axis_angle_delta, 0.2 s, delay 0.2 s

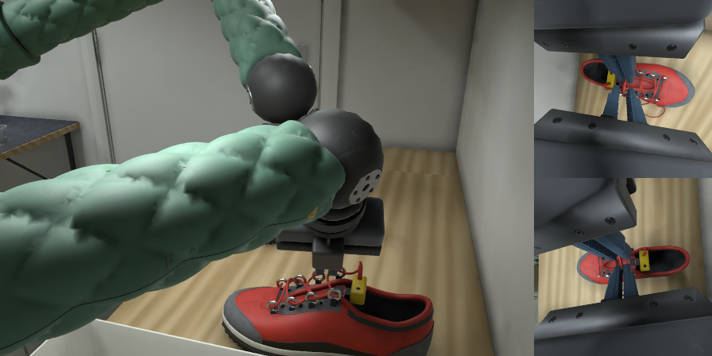R 856 -112 146, -1 51 -86, 100 2 0, 4. L 854 -79 153, 31 -22 -92, -93 12 -34, 14. Base. Camera 862 -610 467, -15 91 -38, 99 15 -1

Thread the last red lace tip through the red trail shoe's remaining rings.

right position: 0.0 0.0 0.0; gripper: 0.0
left position: 0.0 0.1 0.0; rotation: 0.76 0.65 -0.07 0.1; gripper: 0.0
base: 0.0 0.0 0.0
